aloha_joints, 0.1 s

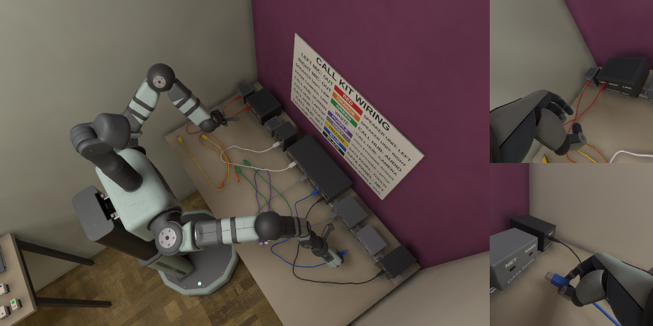R joints 107 30 0 82 31 19 74, 535 -536 66, 51 -5 -86, -11 -99 -1, 3, tips 13 28 104, 14 50 105, 5 38 52, -9 36 47. L joints 130 4 39 116 69 -2 80, 481 187 205, 20 -7 -98, -34 -94 0, 10, tips 14 -23 91, 15 -55 92, 6 -37 62, -9 -34 55. Torso joints 807. Base. Camera 210 -557 1411, 17 39 -91, 82 -56 -9
[2.277, 0.077, 0.686, 2.026, 1.201, -0.033, 1.395, 0.13, 0.014, -0.023, 0.091, 0.015, -0.055, 0.092, 0.006, -0.037, 0.062, -0.009, -0.034, 0.055, 1.862, 0.522, -0.004, 1.423, 0.540, 0.324, 1.295, 0.04, 0.013, 0.028, 0.104, 0.014, 0.050, 0.105, 0.005, 0.038, 0.052, -0.009, 0.036, 0.047, 0.807, 0.000, 0.000, 0.000]

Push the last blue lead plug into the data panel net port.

[2.276, 0.078, 0.685, 2.024, 1.200, -0.032, 1.393, 0.13, 0.014, -0.023, 0.091, 0.015, -0.055, 0.092, 0.006, -0.037, 0.061, -0.009, -0.034, 0.055, 1.813, 0.507, 0.007, 1.358, 0.510, 0.301, 1.266, 0.00, 0.014, 0.039, 0.100, 0.015, 0.039, 0.101, 0.005, 0.038, 0.052, -0.009, 0.036, 0.047, 0.807, 0.000, 0.000, 0.000]
